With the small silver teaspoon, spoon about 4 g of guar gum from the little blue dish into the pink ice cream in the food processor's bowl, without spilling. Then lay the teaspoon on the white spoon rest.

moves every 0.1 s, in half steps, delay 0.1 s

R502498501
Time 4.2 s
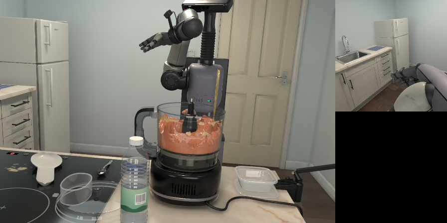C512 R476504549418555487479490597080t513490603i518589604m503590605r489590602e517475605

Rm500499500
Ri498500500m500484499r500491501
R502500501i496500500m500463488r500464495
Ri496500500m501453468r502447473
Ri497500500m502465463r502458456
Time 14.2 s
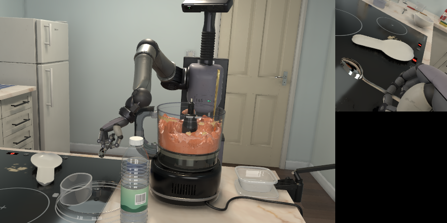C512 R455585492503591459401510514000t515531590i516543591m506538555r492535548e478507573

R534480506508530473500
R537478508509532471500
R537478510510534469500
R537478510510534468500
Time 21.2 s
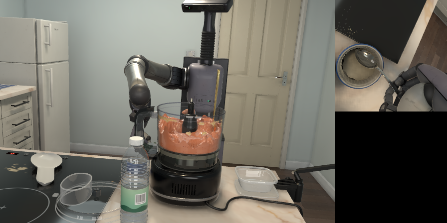C512 R485590501558579482435559548000t514533590i516543591m506537557r492535551e469523572

hold
hold
hold
hold
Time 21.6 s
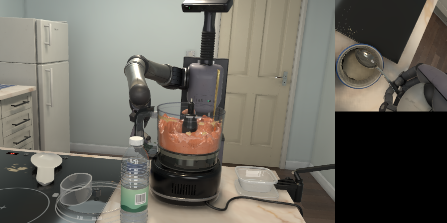C512 R485590501558579482435559548000t514533590i516543591m506537557r492535551e469523572

hold
hold
hold
hold
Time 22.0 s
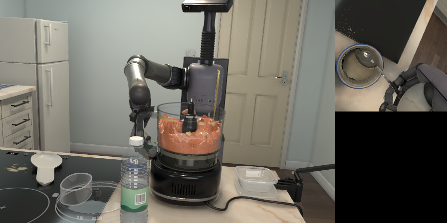C512 R485590501558579482435559548000t514533590i516543591m506537557r492535551e469523572

hold
hold
hold
hold
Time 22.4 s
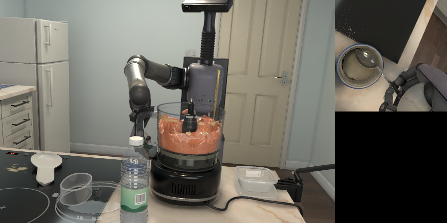C512 R485590501558579482435559548000t514533590i516543591m506537557r492535551e469523572

hold
hold
hold
hold
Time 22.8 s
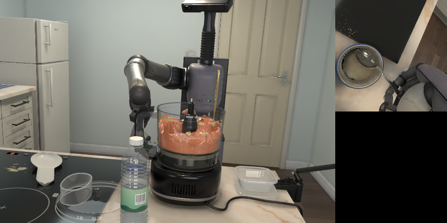C512 R485590501558579482435559548000t514533590i516543591m506537557r492535551e469523572

hold
hold
hold
hold
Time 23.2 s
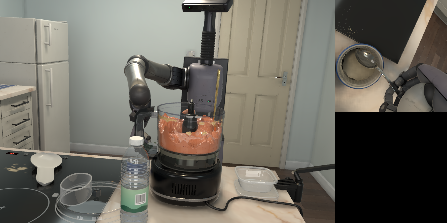C512 R485590501558579482435559548000t514533590i516543591m506537557r492535551e469523572

hold
Ri500498499
hold
hold
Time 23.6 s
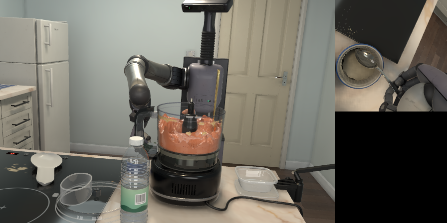C512 R485590501558579482435559548000t514533590i516543591m506537557r492535551e469523572

hold
hold
hold
hold
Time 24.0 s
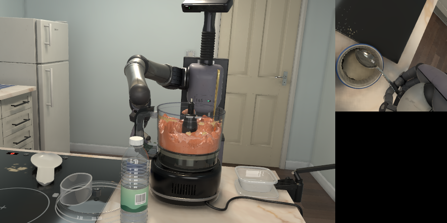C512 R485590501558579482435559548000t514533590i516543591m506537557r492535551e469523572

hold
hold
hold
hold
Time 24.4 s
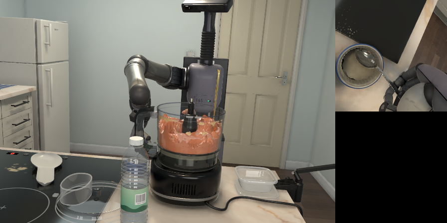C512 R485590501558579482435559548000t514533590i516543591m506537557r492535551e469523572

hold
hold
hold
hold
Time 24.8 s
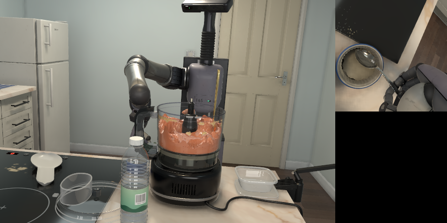C512 R485590501558579482435559548000t514533590i516543591m506537557r492535551e469523572

hold
hold
hold
hold
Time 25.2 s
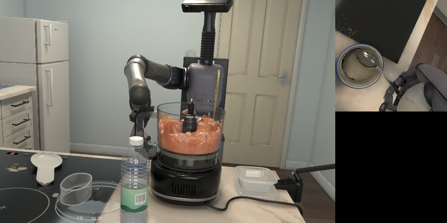C512 R485590501558579482435559548000t514533590i516543591m506537557r492535551e469523572

hold
hold
hold
hold
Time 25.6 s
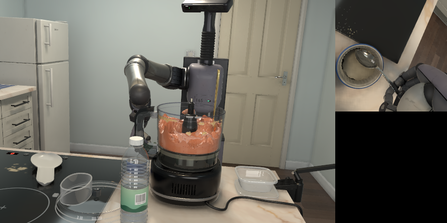C512 R485590501558579482435559548000t514533590i516543591m506537557r492535551e469523572

hold
hold
hold
hold
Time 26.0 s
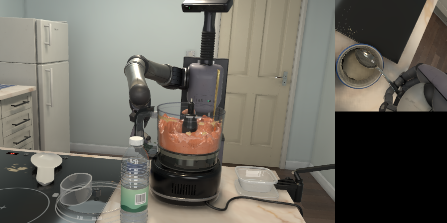C512 R485590501558579482435559548000t514533590i516543591m506537557r492535551e469523572

hold
hold
hold
hold
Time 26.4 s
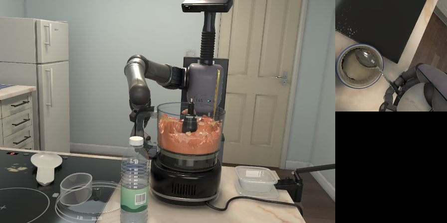C512 R485590501558579482435559548000t514533590i516543591m506537557r492535551e469523572

hold
hold
hold
hold
